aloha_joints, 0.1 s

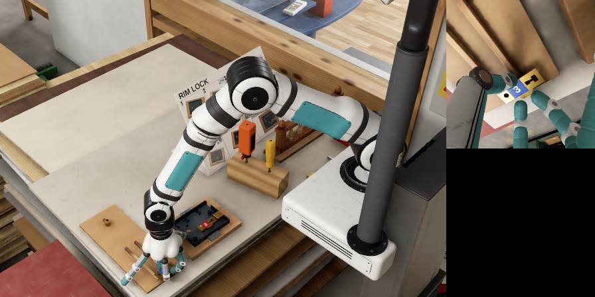R joints -51 53 99 0 28 -130, 394 414 31, 0 0 -100, -100 -2 0, 27, tips 0 -20 146, 113 -37 129, 13 18 146, -13 18 147, -113 -37 129. Torso joints 885. Base. Camera -429 1007 1303, 54 -54 -64, -71 -71 0
[-0.891, 0.921, 1.730, -0.003, 0.491, -2.268, 0.17, 0.000, -0.020, 0.146, 0.113, -0.037, 0.129, 0.013, 0.018, 0.146, -0.013, 0.018, 0.147, -0.113, -0.037, 0.129, 0.885, 0.000, 0.000, 0.000]

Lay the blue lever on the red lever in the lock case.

[-0.892, 0.920, 1.731, -0.003, 0.490, -2.268, 0.12, 0.000, -0.016, 0.146, 0.113, -0.036, 0.129, 0.010, 0.014, 0.146, -0.010, 0.014, 0.147, -0.113, -0.037, 0.129, 0.885, 0.000, 0.000, 0.000]
